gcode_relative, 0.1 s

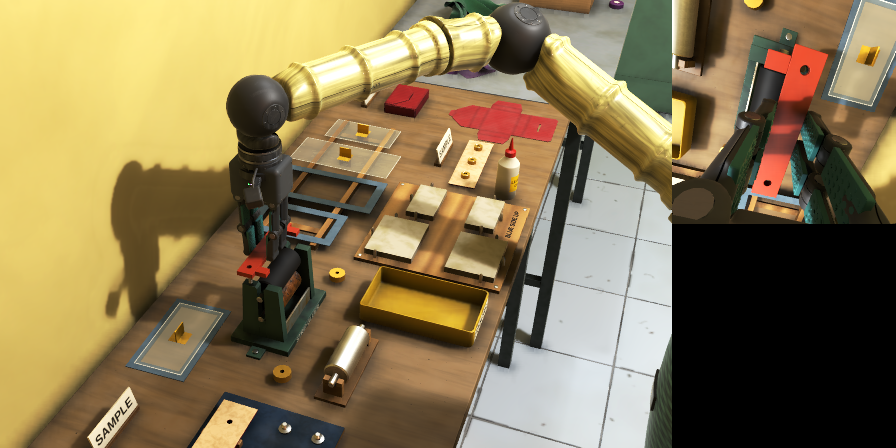R 800 -1 153, 0 1 -100, 100 0 0, 25. Camera 311 946 931, 30 -76 -58, -93 -37 0

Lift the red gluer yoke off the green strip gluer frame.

G91 G1 X8.6 Y-7.9 Z2.4 A0.0 B0.0 C0.0 S16.0
